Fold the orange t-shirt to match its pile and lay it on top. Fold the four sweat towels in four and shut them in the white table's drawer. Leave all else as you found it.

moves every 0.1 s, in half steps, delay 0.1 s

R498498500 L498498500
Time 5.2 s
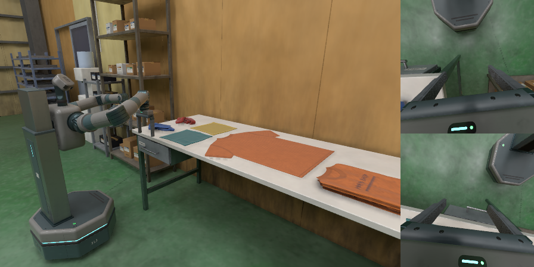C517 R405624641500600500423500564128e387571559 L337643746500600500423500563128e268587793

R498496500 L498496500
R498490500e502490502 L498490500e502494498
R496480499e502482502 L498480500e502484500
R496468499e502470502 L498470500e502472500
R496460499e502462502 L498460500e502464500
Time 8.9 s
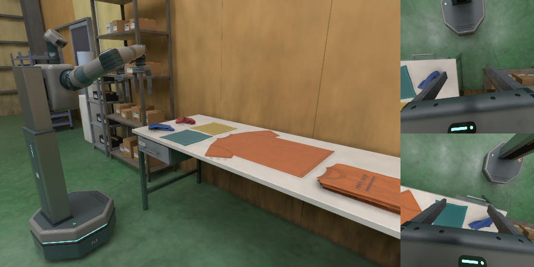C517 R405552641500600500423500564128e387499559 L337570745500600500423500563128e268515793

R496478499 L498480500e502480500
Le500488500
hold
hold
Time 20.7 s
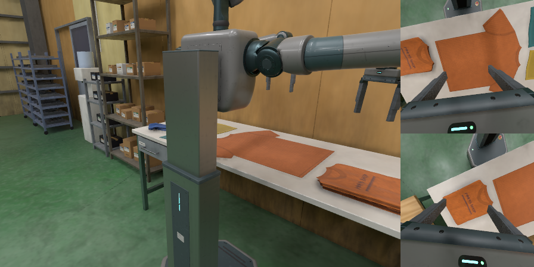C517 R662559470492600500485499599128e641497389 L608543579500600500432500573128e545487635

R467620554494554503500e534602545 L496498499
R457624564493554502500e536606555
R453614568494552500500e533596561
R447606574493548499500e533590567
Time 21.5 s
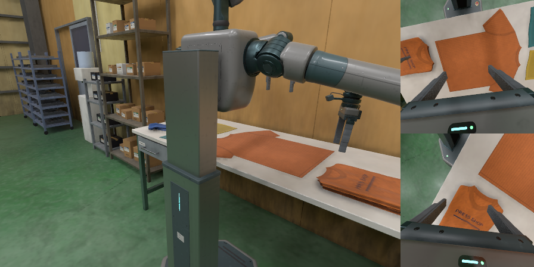C517 R648595491490599498539506592128e651524406 L608543579500600500432500573128e545486635

R436566574498534493500e524554580
R437558570498530493500e524544580
R440550564501528493500e520538579
R443542559501524493500e518530574
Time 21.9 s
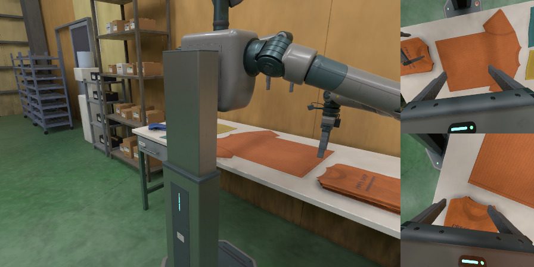C517 R638607504493600497556506583128e655534420 L608543579500600500432500573128e545486635

R447534551501522493500e515526569
R453528544501520493500e514520565
R459522538503516494500e510516556
R466518531503512494500e509510546
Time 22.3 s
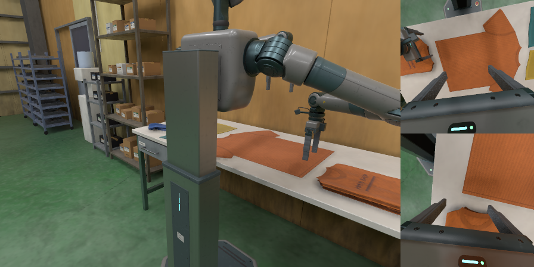C517 R629613513497600498567503574128e658539432 L608543579500600500432500573128e545486635

R473514524503510497500e507506537
R479510516503508497500e505502527
R488504510e502504518
R492500506e502502510
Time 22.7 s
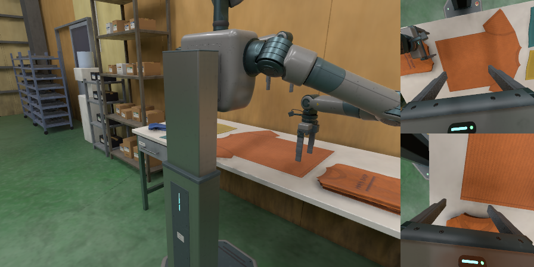C517 R625616517500600500571500570128e659540439 L608543579500600500432500573128e545486635

hold
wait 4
R496496499
hold
hold
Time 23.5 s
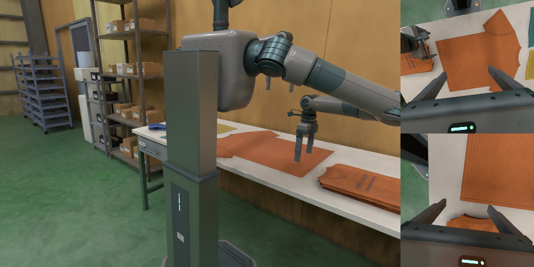C517 R625616517500600500571500570128e659540440 L608543579500600500432500573128e545486635

hold
R497498500499500499493 L478518509500508500493
R497500500499500499483 L455538519500516500483
R497502500 L432562529500526500500
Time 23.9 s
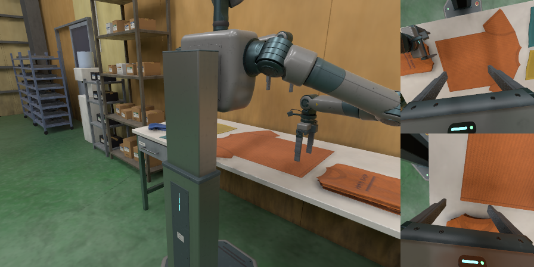C517 R624616517500600500571500570126e659540440 L608543579500600500432500574121e545487635

R497502500500500500491 L418574535500532500491
R497504500 L409582536500536500500
R499506499500500500491 L408584532500536500491
R499506499 L408584529500538500500
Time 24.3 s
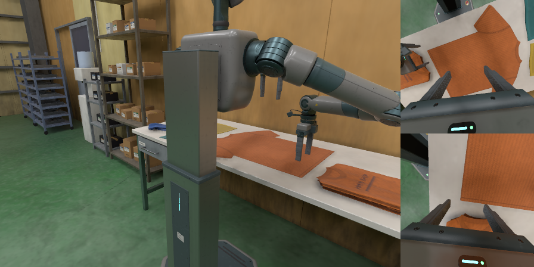C517 R624616517500600500571500570102e659541440 L596555585500600500446500584102e535495643

R499508499500500500491 L406582527500538500491
R499508501 L406582525500538500500
R499510501500500500492 L405584523499540501492
R497510500 L406584519499540501500
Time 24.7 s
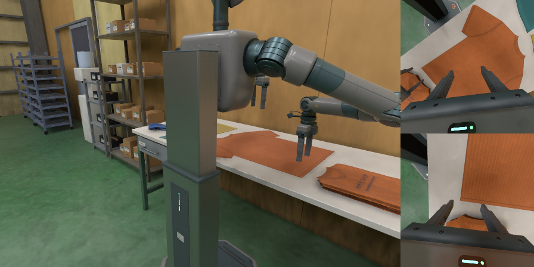C517 R625618517500600500571500570084e659541440 L580570590501600500466500594084e521505650

R497512500499500499492 L406584516500542500492e417544519
R497512500 L406584513500542500500
R499512499500500500494 L406584510500542500494
R499514499 L405584508501542501500
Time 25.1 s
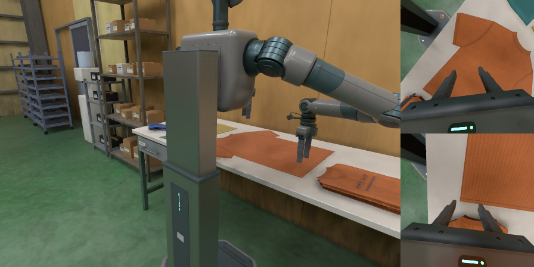C517 R625620517500600499571500570068e658542441 L565585593500600500490500599068e506514654

R499514499500500500494 L408580505501542501494
R499514499 L412576500500544500500
R499514499500500500495 L414572496500544500495
R499514499 L415568492500544500500
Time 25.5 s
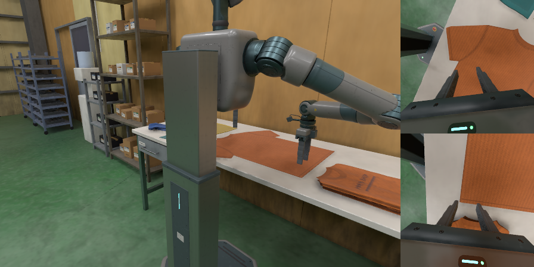C517 R625623517500600499571501570051e658544440 L548600594500600500518500598051e488523655

R499514499501500499495 L418562489500542500495
R499514499 L420556486500542500500
R499516499500500500496 L420554483500542500496
R499518499500500500500 L417558480500544500500e446522491
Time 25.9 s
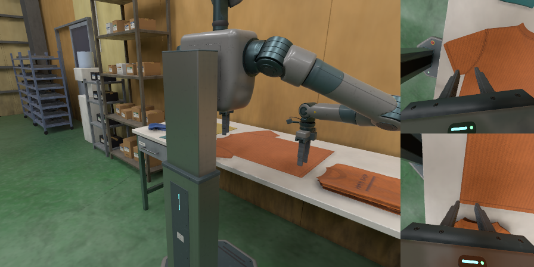C517 R625626517500600500571500570042e657545440 L534611592500600500543500590042e477528654

R499522499500500500496 L417566477500542500496e447524489
R499526499 L418576476500540500500
R499530499 L423584474500536500500
R499532499 L436582478500526500500
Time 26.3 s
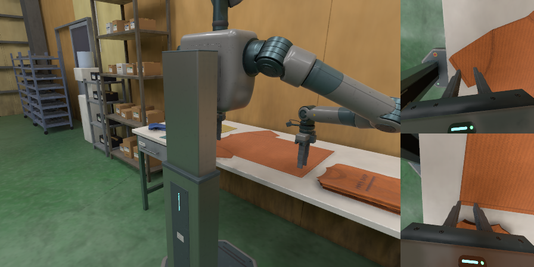C517 R624629517500600499571500570038e657546440 L522621589500600500561500579038e470531652

R500532500 L454574482500518500500
R499522499 L474548490
R499510499500500500497 L488524495500504500497
R499502499500500500497 L497504497500500500497
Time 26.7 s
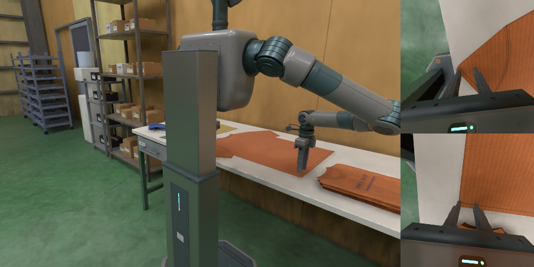C517 R624635517500600499571500570038e655549440 L513634586500600500571500570038e464538649

hold
L499498499
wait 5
R501498499 L497498497
L498498496
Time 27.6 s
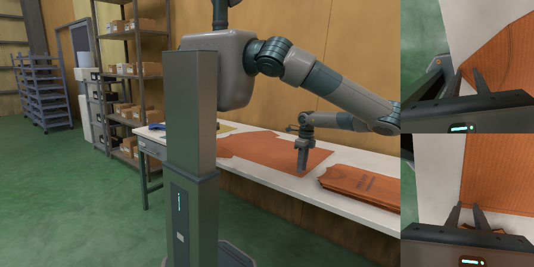C517 R624635517500600499571501570035e655549440 L513635586500600500571500570035e464538649

hold
hold
L499498499
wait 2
R499504499 L500504500
R499512499501500499500 L501512499
